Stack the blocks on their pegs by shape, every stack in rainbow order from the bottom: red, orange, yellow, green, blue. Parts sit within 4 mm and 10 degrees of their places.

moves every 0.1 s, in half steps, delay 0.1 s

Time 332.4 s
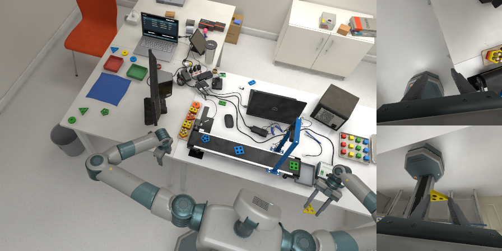C560 R671876340458572445580500439057e721801301 L474881420500600500549500587077e404799372

R502506366498482501500
R500508370500484500500
R499508380500486500500
R499506397500490500500
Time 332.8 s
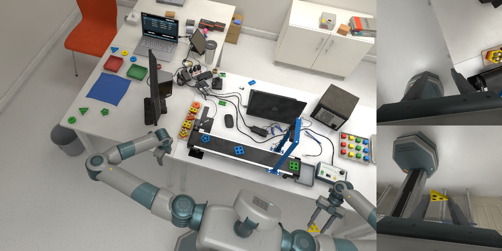C560 R672878317464572441586501448057e722800283 L474881420500600500549500587077e404800372

R498504417497494499500
R498502439
R498500461
R498500479
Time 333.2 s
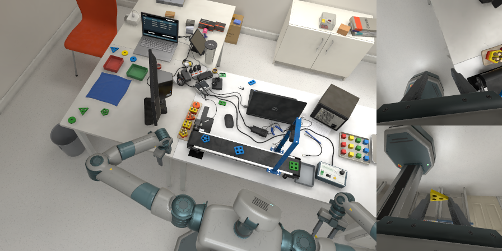C560 R672879303466571439587500451057e720800270 L474881420500600500549500587077e404800372

hold
hold
hold
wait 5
B500501500
